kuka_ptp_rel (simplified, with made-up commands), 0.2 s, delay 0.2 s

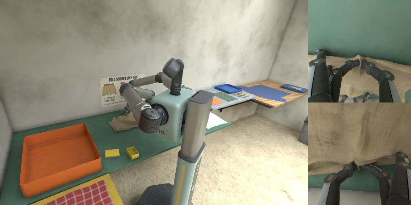R joints 100 32 -123 67 -66 19 50, 646 -311 17, 1 2 -100, 22 97 2, 2, tips 0 -13 143, 23 90 139, 0 7 142, -23 91 138. L joints 101 -24 -111 84 -67 -2 92, 420 -210 19, 24 -6 -97, 28 96 1, 0, tips 0 12 143, 23 -88 140, 0 -6 144, -23 -78 145. Torso joints 666. Base. Camera -324 871 830, 47 -78 -42, -84 -54 7

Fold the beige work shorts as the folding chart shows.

R: PTP_REL {A1 -0.02, A2 -0.01, A3 -0.01, A4 -0.05, A5 0.01, A6 0.03, A7 -0.03}
R: GRIP(15.3)
R: SET_thumb({thumb_x 0.0, thumb_y 3.8, thumb_z -2.0})
R: SET_middle({middle_x 0.0, middle_y -7.4, middle_z -2.6})
R: SET_ring({ring_x 0.0, ring_y 1.7, ring_z -1.2})
L: PTP_REL {A1 -0.01, A2 -0.02, A3 -0.01, A4 -0.06, A5 0.00, A6 0.02, A7 -0.03}
L: GRIP(0.0)
